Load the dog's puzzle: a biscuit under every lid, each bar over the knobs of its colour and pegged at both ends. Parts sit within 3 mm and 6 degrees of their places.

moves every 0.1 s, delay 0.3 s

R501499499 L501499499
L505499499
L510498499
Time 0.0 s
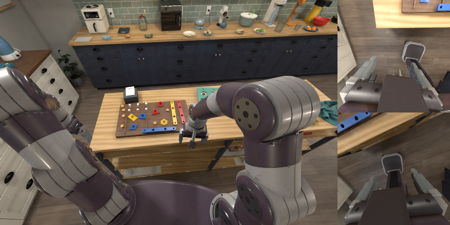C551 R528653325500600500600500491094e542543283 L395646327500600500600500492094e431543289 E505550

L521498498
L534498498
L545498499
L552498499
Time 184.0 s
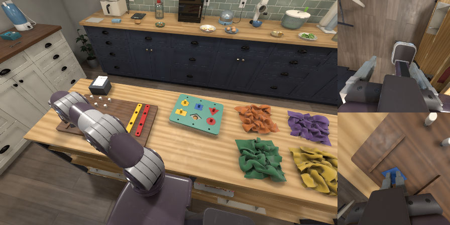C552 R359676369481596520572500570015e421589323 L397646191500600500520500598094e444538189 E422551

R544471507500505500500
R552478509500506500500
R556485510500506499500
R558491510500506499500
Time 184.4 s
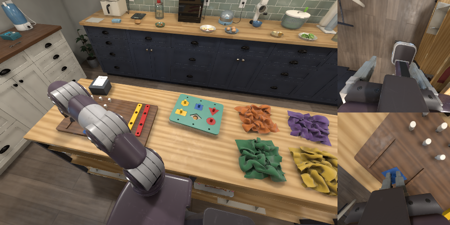C552 R370663371481596521575501566015e429575322 L397646191500600500520500598094e444538189 E422551

R558494509500507499500
R558496508500507499500
R558498507500506499500
R558499507500506499500
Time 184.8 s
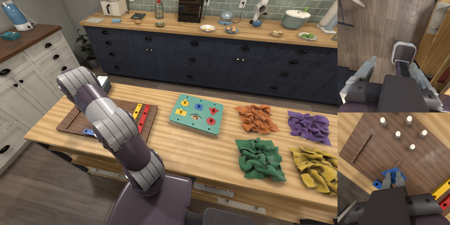C552 R393659375483596522580501560015e442563322 L397646191500600500520500598094e444538189 E422551

R558499507500507499500
R559499506500507499500
R559499505500506500500
R558499505500506500500
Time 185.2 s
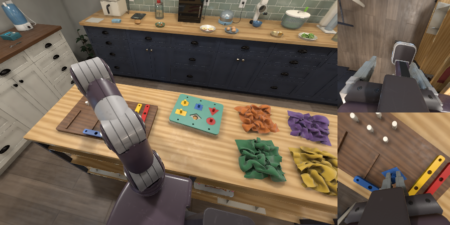C552 R416659379485596524585500552015e454557322 L397646191500600500520500598094e443538189 E422551

R559499505500507499500
R559500504500507499500
R559500503500507499500
R559500503500507499500
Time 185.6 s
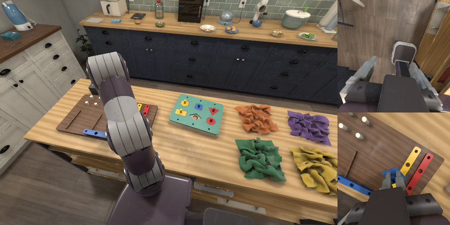C552 R440659381487596525590501544015e466554322 L397646191500600500520500598094e443538189 E422551

R559499503500506499500
R560499502500506499500
R559499501500507499500
R559500500500507499500
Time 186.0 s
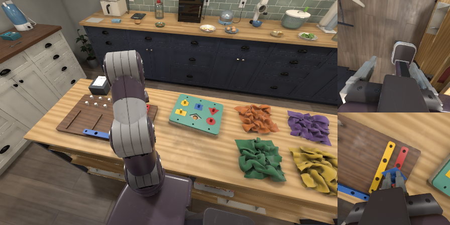C552 R464659383489596526593501536015e476553321 L397646191500600500520500598094e443538189 E422551

R559500500500506499500
R560500500500507499500
R559500500500507499500
R558500499500507499500
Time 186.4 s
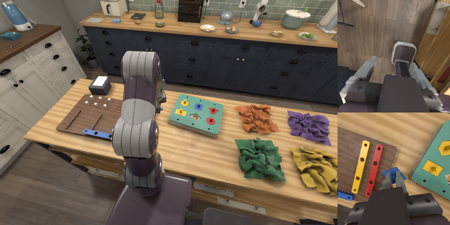C552 R488659384491596527596501528015e487553321 L397646191500600500520500598094e443538189 E422551

R559501498500507499500
R559503497500506499500
R558505498500506499500
R557510497500507499500
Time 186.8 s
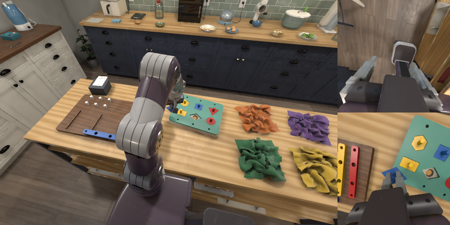C552 R511659384494596528598501518015e498555322 L397646191500600500520500598094e443538189 E422551

R554515496500507499500
R544520497500505499500
R532523498500503499500
R518520498500502499500
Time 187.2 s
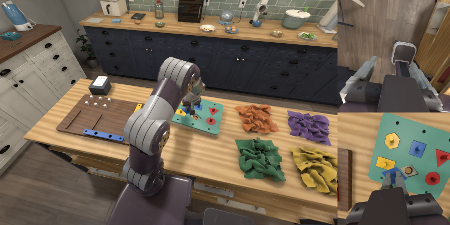C552 R534663383496596528600501509015e509561324 L397646191500600500520500598094e443538189 E422551

R508515498
R502507499
hold
hold
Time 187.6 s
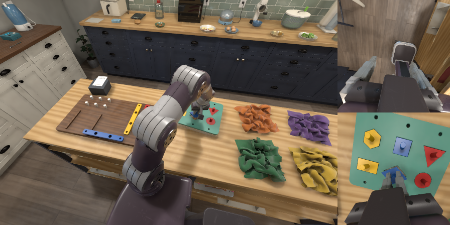C552 R543672382498596528600501506015e516568326 L397646191500600500520500598094e443538189 E422551

hold
hold
R499499499
R498499499
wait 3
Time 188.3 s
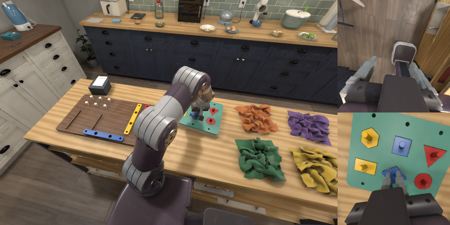C552 R543672383498596528600500506015e516568327 L397646191500600500520500598094e443538189 E422551

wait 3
R499500499
R500502498
R500503498501501500500
R500503499
R499503499
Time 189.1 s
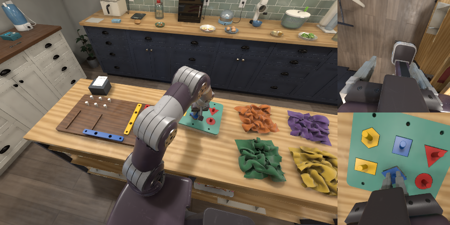C552 R543673382498596528600500506015e516569327 L397646191500600500520500598094e443538189 E422551

R499503499
R499503499
R500504499
R500504499
